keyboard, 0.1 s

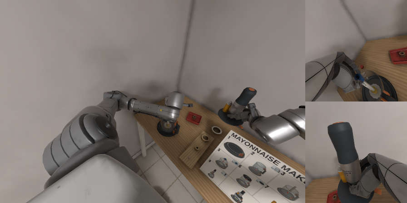R 437 429 390, -26 69 68, 93 -2 38, 37, tips 14 23 134, 26 75 136, 7 77 135, -11 47 60. L 121 531 515, -1 100 7, 4 7 -100, 16, tips 16 -33 134, 25 -66 135, 7 -65 135, -11 -46 60. Base. Camera 724, 0 66 76, 100 0 0

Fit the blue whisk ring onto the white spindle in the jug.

R> x15 L> f1 x15
